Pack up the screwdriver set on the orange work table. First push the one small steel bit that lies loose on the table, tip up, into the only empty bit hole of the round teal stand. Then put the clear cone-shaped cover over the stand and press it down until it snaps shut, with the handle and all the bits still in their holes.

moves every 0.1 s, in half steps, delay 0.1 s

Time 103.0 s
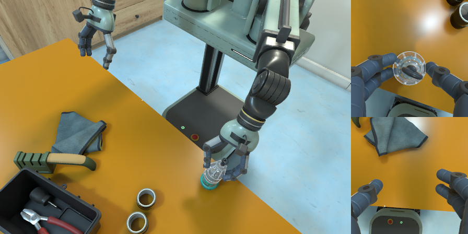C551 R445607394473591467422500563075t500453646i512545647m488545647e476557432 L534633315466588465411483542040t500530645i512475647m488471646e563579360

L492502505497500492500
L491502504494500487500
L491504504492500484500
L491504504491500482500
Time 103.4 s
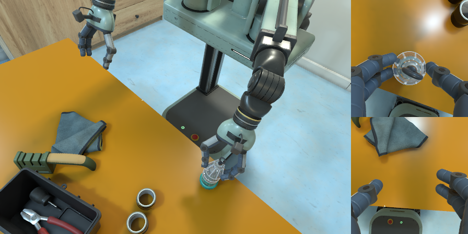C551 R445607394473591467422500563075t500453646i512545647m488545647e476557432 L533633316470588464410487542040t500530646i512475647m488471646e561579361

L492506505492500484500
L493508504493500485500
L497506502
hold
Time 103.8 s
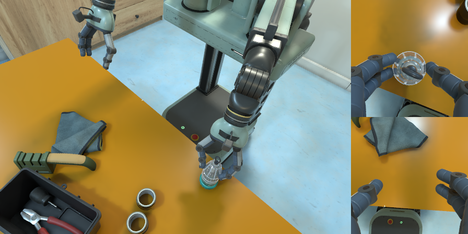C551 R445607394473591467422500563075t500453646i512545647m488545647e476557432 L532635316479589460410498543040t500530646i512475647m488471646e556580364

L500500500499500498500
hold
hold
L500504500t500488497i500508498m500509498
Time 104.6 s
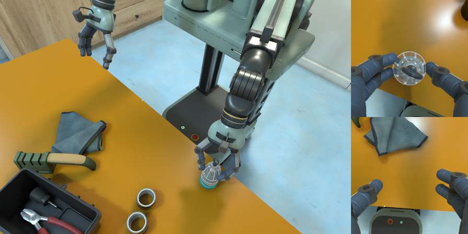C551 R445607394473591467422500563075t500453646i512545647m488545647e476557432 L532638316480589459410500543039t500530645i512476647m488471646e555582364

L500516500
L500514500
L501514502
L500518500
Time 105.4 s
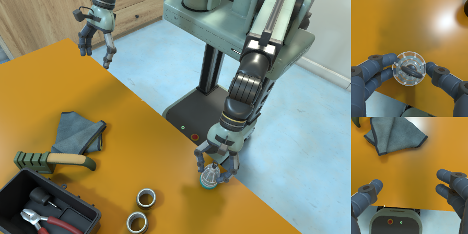C551 R445607394473591467422500563075t500453646i512545647m488545647e476557432 L532641316480588458410500543039t500529645i512475646m488471646e555585364

L500530500
hold
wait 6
L500516500
L500504500
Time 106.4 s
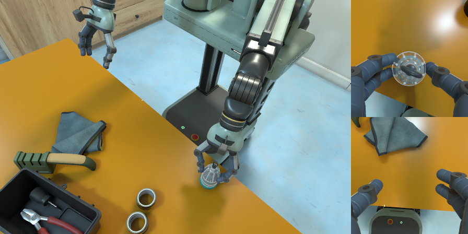C551 R445607394473591467422500563075t500453646i512545647m488545647e476557432 L532641316480588457410500543039t500529645i512475646m488471646e555585364

L500496500
L500490500
L500486500
L500486500
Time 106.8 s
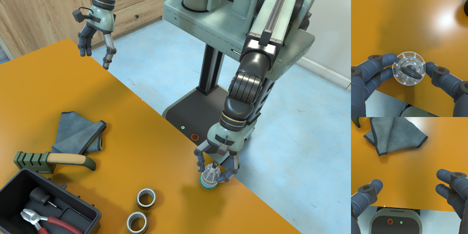C551 R445607394473591467422500563075t500453646i512545647m488545647e476557432 L532640316480589459410500543039t500529645i512475647m488471646e555584364

hold
L500494500i500516495
hold
hold
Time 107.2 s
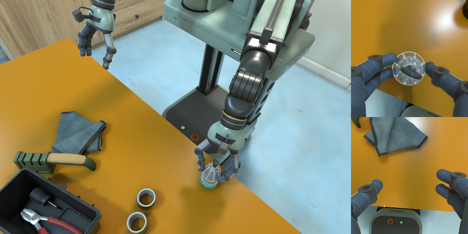C551 R445607394473591467422500563075t500453646i512545647m488545647e476557432 L532638316480589459410500543039t500529645i512475647m488471646e555583364

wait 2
L501502502
L501506502
L500510500
L500508500t500485496i500512497m500513498
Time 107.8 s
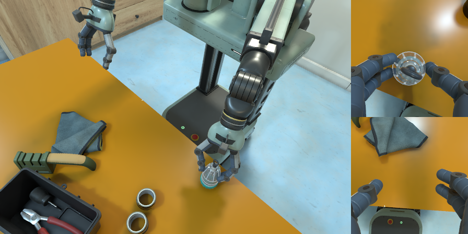C551 R445607394473591467422500563075t500453646i512545647m488545647e476557432 L532639316480589459410500543039t500529645i512475647m488471646e555583364

Lt500495499i500504499m500504499
Lt500501500i500499500m500499500
Lt500503500i500497500m500497500
Lt500505500i500495500m500495500
Lt500513500i500484500m500487500
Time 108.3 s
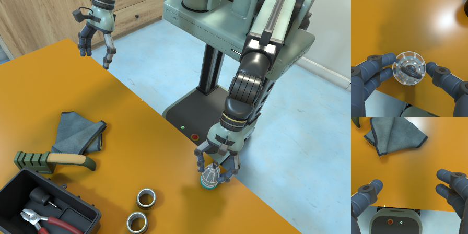C551 R445607394473591467422500563075t500453646i512545647m488545647e476557432 L532640316480589459410500543043t500531646i512473647m488469647e555584364

Lt500511500m500489500
Lt500507500i500490500m500494500
hold
hold
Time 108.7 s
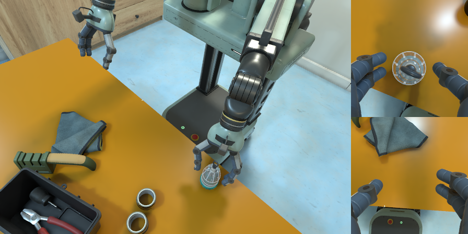C551 R445607394473591467422500563075t500453646i512545647m488545647e476557432 L532640316480589459410500543066t500542646i512459647m488458647e555584364

L498496501t500502500i500498500m500498500
L498474501
L500448500t500504500i500496500m500496500
L500418500
L500398500i500497500
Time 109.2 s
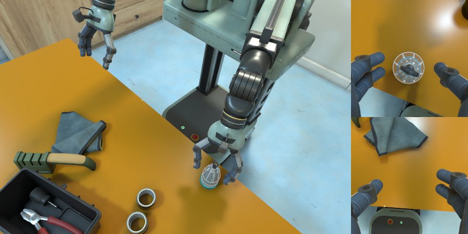C551 R445607394473591467422500563075t500453646i512545647m488545647e476557432 L532637316480589459410500543070t500544646i512457647m488457647e555581364

L500384500
L502380499
L515392493
L527408487
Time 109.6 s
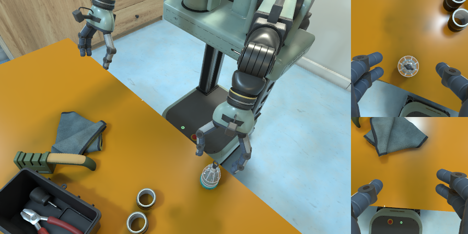C551 R445607394473591467422500563075t500453646i512545647m488545647e476557432 L532618316480589459410500543074t500546646i512455647m488455647e555567364

L542428480
L547444477
L547458477
L538468481
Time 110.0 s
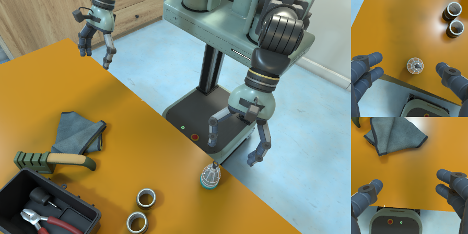C551 R445607394473591467422500563075t500453646i512545647m488545647e476557432 L538604314480589459410500543074t500546646i512455647m488455647e559556361

L524480489
hold
hold
hold
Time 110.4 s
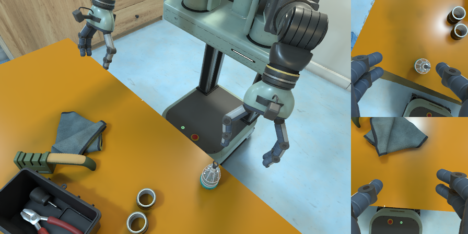C551 R445607394473591467422500563075t500453646i512545647m488545647e476557432 L543600311480589459410500543074t500546646i512455647m488455647e563553359

hold
hold
hold
hold
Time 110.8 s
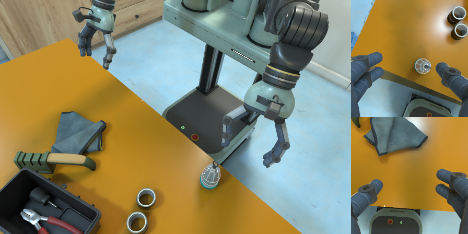C551 R445607394473591467422500563075t500453646i512545647m488545647e476557432 L543600311480589459410500543074t500546646i512455647m488455647e563553359

hold
hold
hold
hold
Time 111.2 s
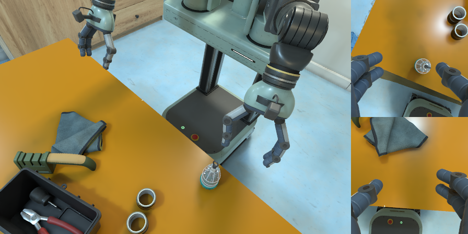C551 R445607394473591467422500563075t500453646i512545647m488545647e476557432 L543600311480589459410500543074t500546646i512455647m488455647e563553359

done
